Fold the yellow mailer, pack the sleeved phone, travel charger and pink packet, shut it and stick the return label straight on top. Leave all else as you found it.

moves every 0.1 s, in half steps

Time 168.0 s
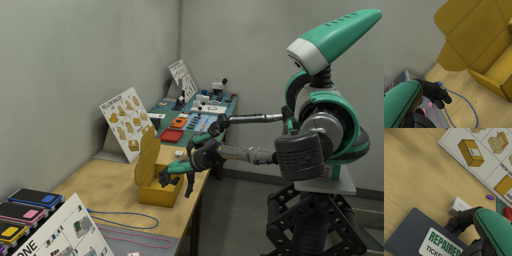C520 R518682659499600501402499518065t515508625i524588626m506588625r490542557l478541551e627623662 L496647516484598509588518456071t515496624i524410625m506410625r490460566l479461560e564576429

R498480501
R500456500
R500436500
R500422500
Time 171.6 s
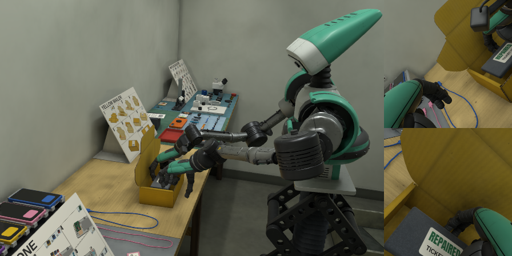C520 R482671573499600501401499517064t515508625i524588626m507588625r489542556l478542551e576635619 L496647516484598509588518456071t515496624i524410625m506410625r490460566l479461560e564576429

R501546502
R500538500
R500530500
R500524500
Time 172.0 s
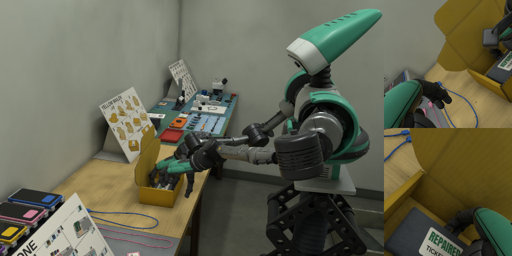C520 R482679573499600501401499517064t515508625i524588626m507588625r489542556l478542551e577637618 L496647516484598509588518456071t515496624i524410625m506410625r490460566l479461560e564576429

R500522500
R502514499
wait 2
R501498502
hold
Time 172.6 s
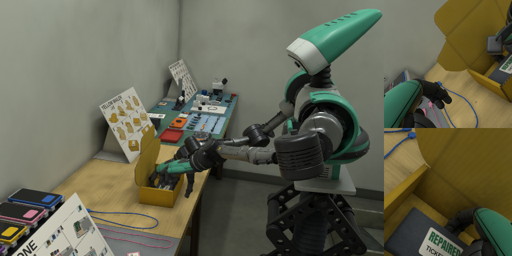C520 R482681573499600501401499517064t515508625i524588626m507588625r489542556l478542551e578638617 L496647516484598509588518456071t515496624i524410625m506410625r490460566l479461560e564576429

R500500500t502521498i499491500m499489499
Rt499500500i500499500m500499500
Rt500499500i500501500m500501500
Rt500499500i500501500m500501500
Rt501500500i500502500m500502500
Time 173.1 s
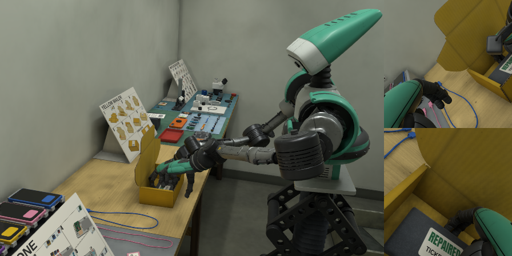C520 R482681573499600501401499517071t514504624i524590626m507590625r489542556l478542551e578638617 L496647516484598509588518456071t515496624i524410625m506410625r490460566l479461560e564576429

Rt500499500i500502500m500502500
Rt501491500i500508500m500508500r500499502l500499501
Ri500510500m500509500r500498506l501498505
Rt500495500i500505500m500509500l500499504
Rt500499499i499498499m500502499r500499508l501499507
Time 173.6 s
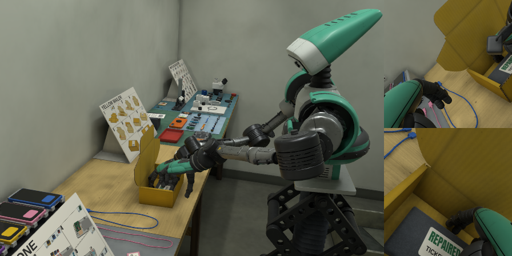C520 R482681573499600501401499517085t515499625i524601626m507596626r490540561l478540555e578638617 L496647516484598509588518456071t515496624i524410625m506410625r490460566l479461560e564576429

Rt500500499i499496500m500499499
Ri500496499m500498499
Rt500507501i500496501m500496500r500501500l501500500
Rt500513501i500492501m499493500r500500497l500500497
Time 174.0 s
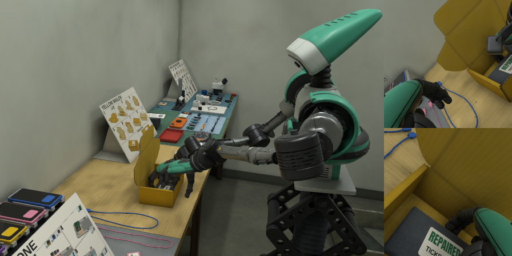C520 R482681573499600501401499517077t515502625i524594625m507594625r490540566l479539559e578638617 L496647516484598509588518456071t515496624i524410625m506410625r490460566l479461560e564576429

R501484502t500510501m500495500l501500497e495494510
R501456502t500504500i500499500m500498500r500500497
R500430500t500497499i500502499m500501500r500500497l500500498
R502416499r500501498
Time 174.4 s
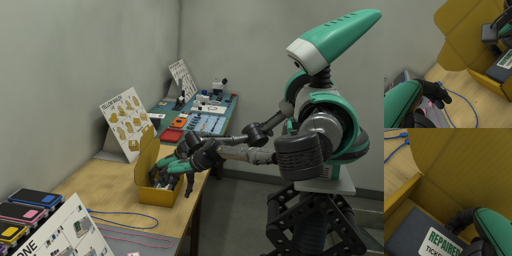C520 R482674573499600501401499517073t515504625i524593626m507592625r490540563l479539556e577636619 L496647516484598509588518456071t515496624i524410625m506410625r490460566l479461560e564576429

R509418504r500501500l500500501
R519422512t500496500i500501500m500502500r500500502
R533436531
R549448557m500501500r500500502l500500502
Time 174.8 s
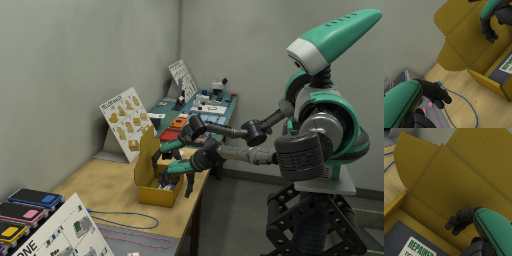C520 R486658576498600501401498517079t515500624i524594625m506594625r490540563l479539557e576634623 L496647515484598509588518456071t515496624i524410625m506410625r490460566l479461560e564576429

R552468581r500500502e544500572
R543482600r500500502l500500502
R531494612500500500500
R524498616r500500501
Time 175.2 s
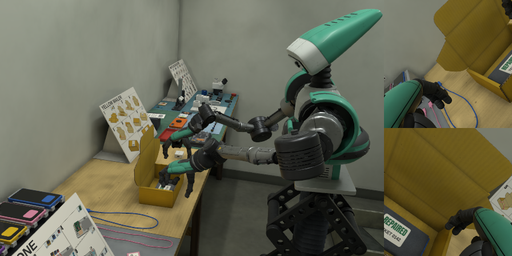C520 R495654595498600500401498517080t515499625i524594625m506594625r490540566l478539559e586634637 L496647516484598509588518456071t515496624i524410625m506410625r490460566l479461560e564576429

R523498615
R523496615
R521500614
R512504615
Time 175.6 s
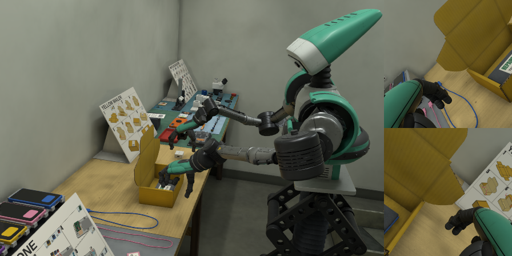C520 R499653618498600500401498517080t515499625i524594625m506594625r490540566l478539559e598631650 L496647516484598509588518456071t515496624i524410625m506410625r490460566l479461560e564576429

R500510615
R488514615
R484516615
R484516615
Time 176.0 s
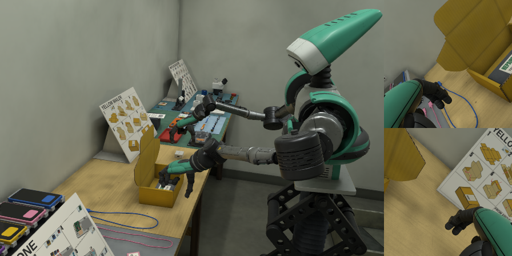C520 R498656641498600500401498517080t515499625i524594625m506594625r490540566l478539559e604626657 L496647516484598509588518456071t515496624i524410625m506410625r490460566l479461560e564576429

R484516615
R484516615
R487512590e496482512
R495506545
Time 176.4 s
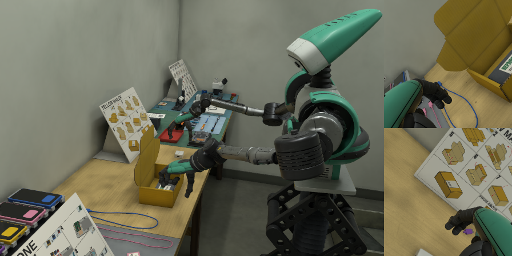C520 R494659663498600500401498517080t515499625i524594625m506594625r490540566l478539559e603623659 L496647516484598509588518456071t515496624i524410625m506410625r490460566l479461560e564576429

R500502512
hold
hold
hold
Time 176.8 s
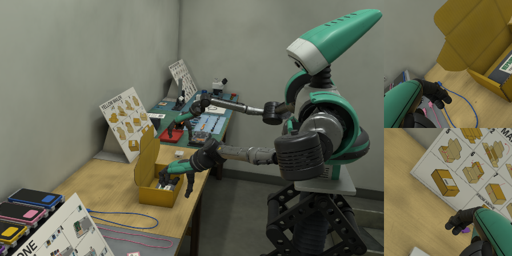C520 R494659665498600500401498517080t515499625i524594625m506594625r490540566l478539559e603622660 L496647516484598509588518456071t515496624i524410625m506410625r490460566l479461560e564576429

hold
R500526496t500505500i500494500m500495500
R500552493499498498500t500510500i500489500m500489500
R502570492t500504501i500497501m500498500
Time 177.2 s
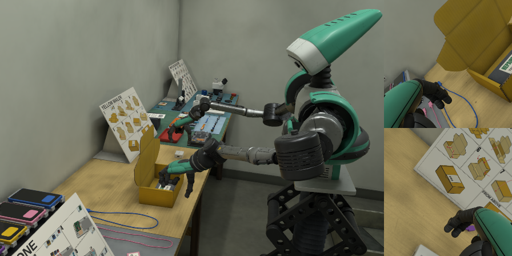C520 R494666664499600500401499516067t515505625i524587625m506587625r490540566l478539559e603624659 L496647516484598509588518456071t515496624i524410625m506410625r490460566l479461560e564576429

R501564494t501517499i500492500m500492499r500500498l501500498
R501558497t500502500i500497500m500497500r501500500l501500500
R501548497t500500499i500497499r500500501
R500536500502500499500t500502500i500498500m500497500r500500501l500500501
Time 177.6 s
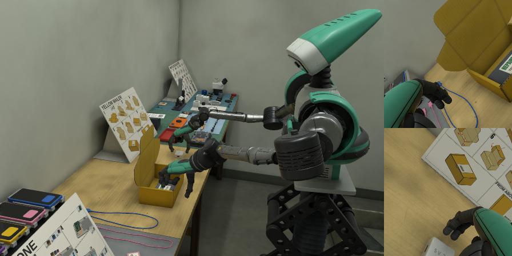C520 R494677663499600500401499516059t515509625i524583625m506584625r490540566l479539559e604627656 L496647516484598509588518456071t515496624i524410625m506410625r490460566l479461560e564576429

R500526500t500499500i501500500m500499500
R500514500i500500501
Rt500498500i500501500m500501500
hold
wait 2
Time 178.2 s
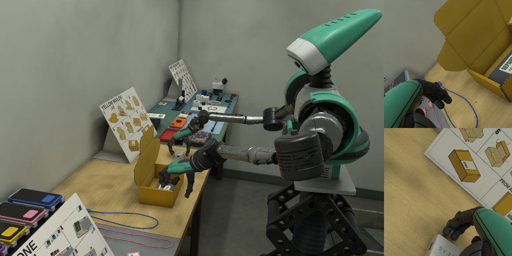C520 R494680663499600500401499516058t515510625i524583625m506583625r490540566l479539559e603628655 L496647516484598509588518456071t515496624i524410625m506410625r490460566l479461560e564576429

Rt500502500i500497500m500497500
Rt500508500i500492500m500492500
Rt500512500i500488500m500488500
Rt500511500i500488500m500488500
Rt500511500i500488500m500488500
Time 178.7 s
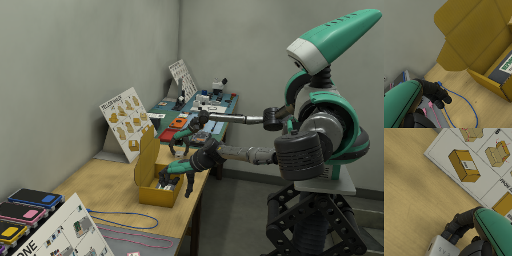C520 R494680663499600501401499516038t515520625i524572626m506572625r490540566l479539559e603628655 L496647516484598509588518456071t515496624i524410625m506410625r490460566l479461560e564576429

Rt500500499i500499500m500499500
Rt501515496i499495498m500495497r500500499l500500499
Rt503531490i498488496m499489494r500500497l500500497
Rt504540485i498482494m499483492
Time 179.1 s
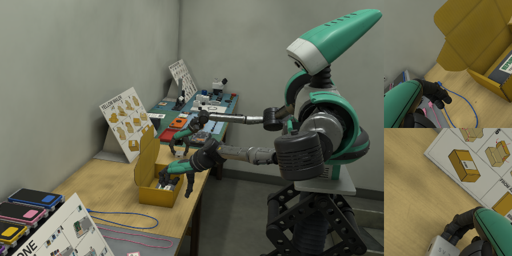C520 R494680663499600501401499516035t515521624i524571625m506571625r490540565l479539558e603628655 L496647516484598509588518456071t515496624i524410625m506410625r490460566l479461560e564576429

Rt504537486i498481494m499482493r500500497
Rt504538486i498479494m499481493r500500497l501501498
Rl501501498
Rr500500497l501501498
Rr500500497l500500498
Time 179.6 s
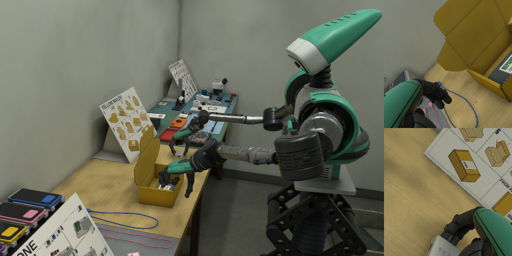C520 R494680663499600501401499516034t515522624i524570625m506570625r490540561l479540555e603628655 L496647516484598509588518456071t515496624i524410625m506410625r490460566l479461560e564576429

hold
Rr500501497l500500498
hold
hold
Ri497480494m500482493r499501499l500501499
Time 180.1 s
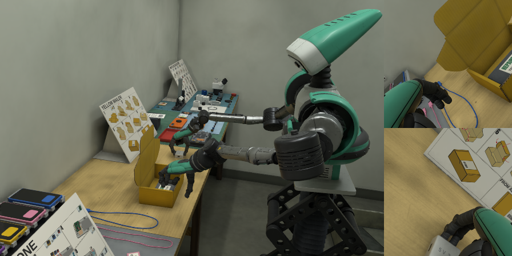C520 R494680663499600501401499516034t515522624i524570625m506570625r490541557l479541552e603628655 L496647516484598509588518456071t515496624i524410625m506410625r490460566l479461560e564576429

hold
R500498500
R500490500r500502499l500501499
R500476500
R500454500
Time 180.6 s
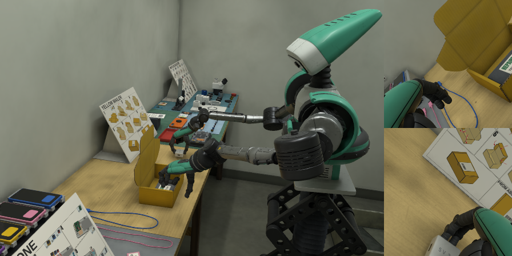C520 R494677663499600501401499516034t515522624i523570625m506570625r490543556l478542551e603627656 L496647516484598509588518456071t515496624i524410625m506410625r490460566l479461560e564576429

R500436500
R500422500
R502418499
R501422490
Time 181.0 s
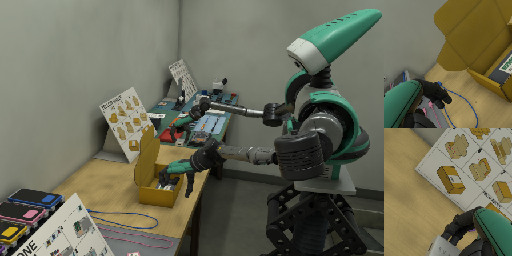C520 R494662663499600501401499516034t515522624i523570625m506570625r490543556l478542551e603624659 L496647516484598509588518456071t515496624i524410625m506410625r490460566l479461560e564576429

R504432476
R510456444
R515478413
R519494392
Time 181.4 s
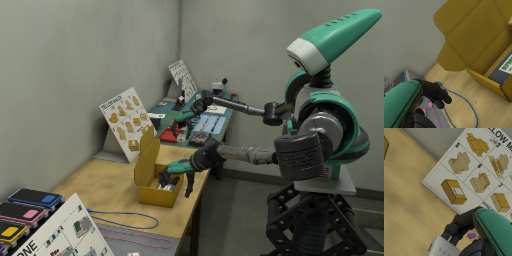C520 R497654651499600501401499516034t515522624i523570625m506570625r490543556l478542551e604623659 L496647516484598509588518456071t515496624i524410625m506410625r490460566l479461560e564576429

R518500388
R518502388
R517502389t503538485
R507502388
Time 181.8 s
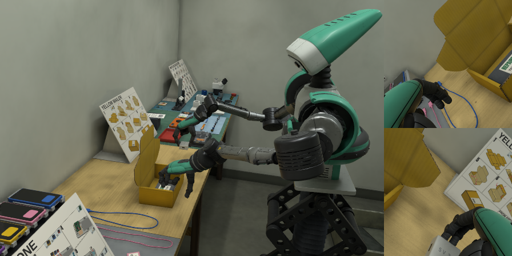C520 R500654631499600501401499516034t515522624i523570625m506570625r490543556l478542551e602628655 L496647516484598509588518456071t515496624i524410625m506410625r490460566l479461560e564576429

R493502389e459522460
R482502389e447520452
R474502392e443518446
R470504389e441518438
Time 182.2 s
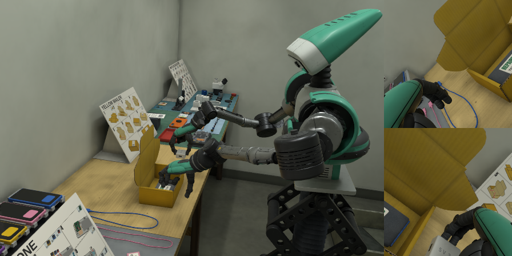C520 R496655606499600501401499516034t515522624i523570625m506571625r490543556l478542551e592632645 L496647516484598509588518456071t515496624i524410625m506410625r490460566l479461560e564576429

R470502389498500501500e441514435
R473504390
R474504392
R473502390
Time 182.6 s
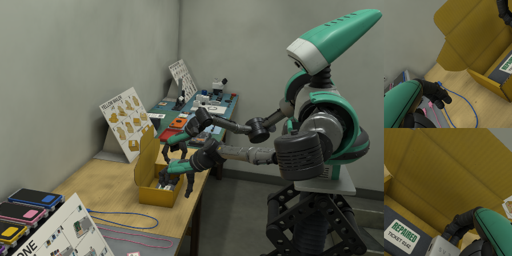C520 R491656583499600500401499516034t515522624i523570625m506571625r490543556l478542551e581634631 L496647516484598509588518456071t515496624i524410625m506410625r490460566l479461560e564576429

R473502390501500502500
R473504390
R473504399
R483500433
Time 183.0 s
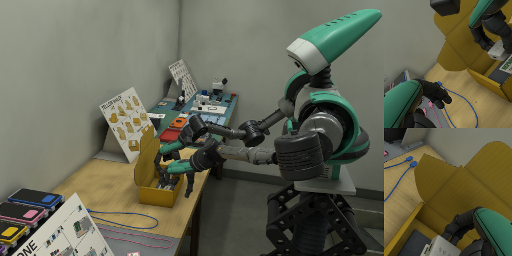C520 R485657562499600501401499516034t515522624i523570625m506571625r490543556l478542551e572633615 L496647515484598509588518456071t515496624i524410625m506410625r490460566l479461560e564576429

hold
hold
hold
hold
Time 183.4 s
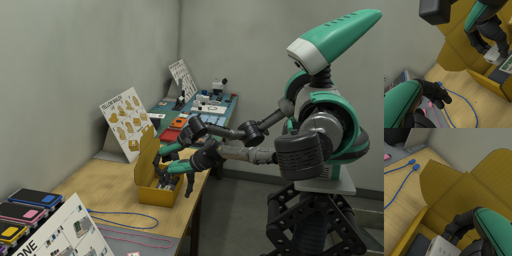C520 R485657561499600500401499516034t515522624i523570625m506571625r490543556l478542551e571633612 L496647516484598509588518456071t515496624i524410625m506410625r490460566l479461560e564576429

R485514502
R472528503
R472540503
R480544503e499498498
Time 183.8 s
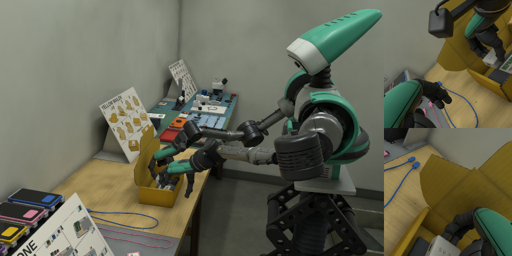C520 R480663561499600500401499516034t515522624i523570625m506571625r490543556l478542551e570632611 L496647515484598509588518456071t515496624i524410625m506410625r490460566l479461560e564576429

R491548501
R496544500
R500538500
R500530500
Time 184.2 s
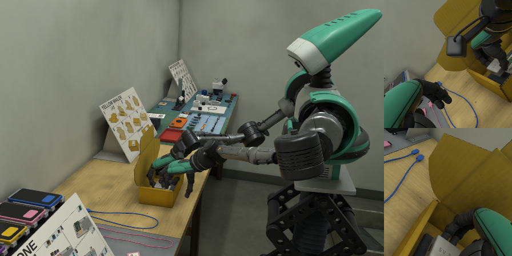C520 R479671561499600500401499516034t515522624i523570625m506571625r490543556l478542551e571633611 L496647516484598509588518456071t515496624i524410625m506410625r490460566l479461560e564576429

R500528500
R500526500
R500516500
hold
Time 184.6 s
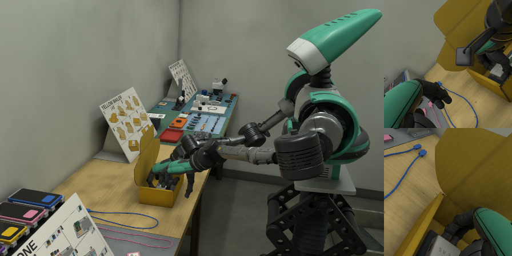C520 R479676561499600500401499516034t515522624i523570625m506571625r490543556l478542551e572634610 L496647516484598509588518456071t515496624i524410625m506410625r490460566l479461560e564576429

hold
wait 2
Rt502529491i499484496m500486496 L490504480501490497500t500497500i500503500m500503500e510512496
R501494502t501510498i500495499m500495499e498502501 L478510460500482496500t500496500i500502500m500502500e514520492
R503470501t500499500i500501500m500501500e494492506 L472514447500476496500t501483499i500508500m500508499r500499498l500500498e515522491
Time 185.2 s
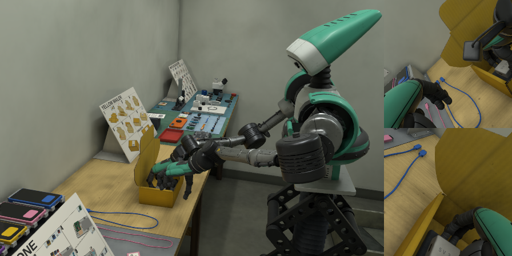C520 R479676561499600500401499516034t515522624i524571625m507571625r490543556l478542551e572635610 L495648513485599508590517459069t515495624i524411625m506411625r490460566l479461560e565578428

R502438499t500499500i499501500 L472512447500476496500t500498500i500503500m500503500r500500501l501500500e511514495
R508422502t500499500i499502500m500502500 L472514447500476496500t501489499i500507500m500507499r500500499l500500499e510512496
R516422511t500499500i500502500m500502500 L470514448500476496500t500506500i500499500m500499500r500500501l500500501e504512500
R538430531t500494500i500506500m500506500r500499501l500499501 L470512448500474496500t500505500e504512500
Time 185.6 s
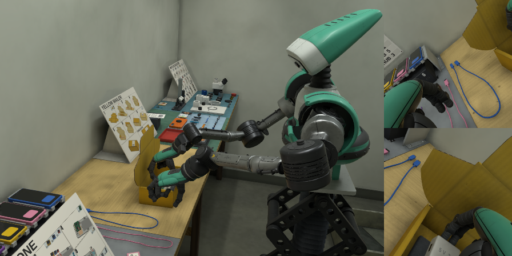C520 R480664562499600500401498516039t515519624i523573625m506573625r490543556l478542551e570632613 L489651502487599506596514475053t515485624i524418625m506417625r490460565l479461559e567581427

R561444554500498500500t500490500i500510500m500510500r500500503 L471512449498474497500i500497500
R570462577501494502500t500492500i500508500m500508500r500499505l501498505 L473512448498476497500
R568474592500490504500t500496500i500504500m500504500r500497505l501499503 L471510449498476497500
R564482601500488507500t501500500r500498506l501498506 L470512448500476496500
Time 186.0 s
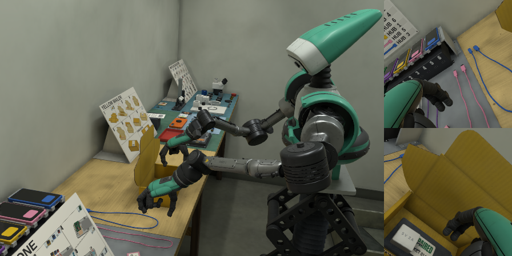C520 R493653576496600500401496513057t514510624i524582625m506582625r490542560l479540554e579635627 L483654490490599503599510494061t515491624i524415625m506415625r490460566l479461560e567582427

R562486605500488507500r500500503 L471514449500476496500
R560488606500488507500r500501503l500499504 L470514448499476494500
R560488606502488508500r500500502 L470512448498476497500
R560488606502488508500e603460596 L470512448498476497500
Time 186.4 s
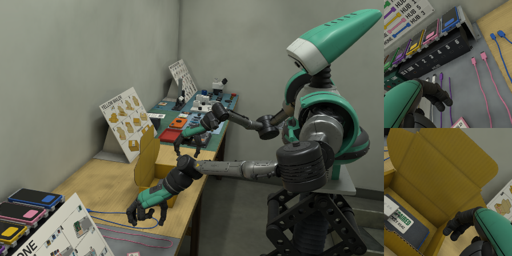C520 R505650597489599500401489504056t515511624i524582625m506582625r490541565l478539559e598634647 L477657480493600502599506511062t515492624i524415625m506415625r490460566l479461560e565582428

R562486605500488507500 L472512447498476497500
R562486605500488507500 L470512448500476496500
R557486597500490507500 L474510453500478496500
R535490561500492504500 L483506468499484498500
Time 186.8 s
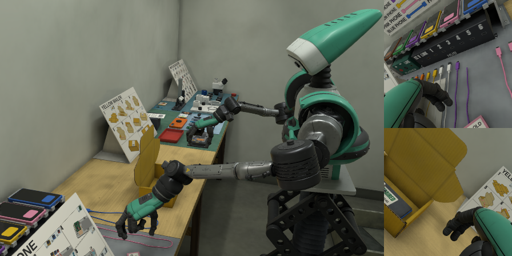C520 R517647618483599499402483496056t515511624i524582625m506582625r490541565l478539559e620620664 L471659469496600501596503527062t515492624i524415625m506415625r490460566l479461560e563582430

R513496525
hold
hold
hold
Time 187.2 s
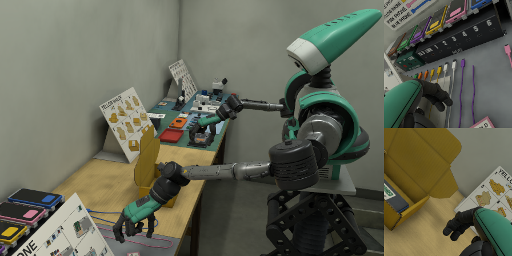C520 R518647621483598499402483494056t515511624i524582625m506582625r490541565l478539559e624615667 L470660468496600500595503530062t515492624i524415625m506415625r490460566l479461560e562582430

R502500499 L496528509501500497500
L492558517
L492576517e458508528
L493572511
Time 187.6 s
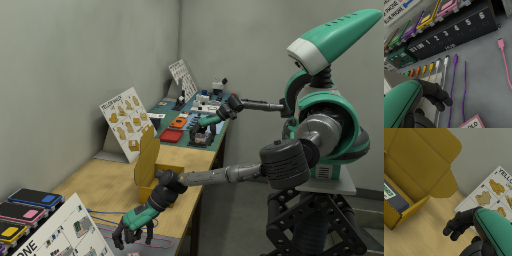C520 R519647621483598499402483494056t515511624i524582625m506582625r490541565l478539559e624616667 L469669470498600500595502530062t515492624i524415625m506415625r490460566l479461560e557583434

L497558507500502500500
L499546503
L500532500
L502526499
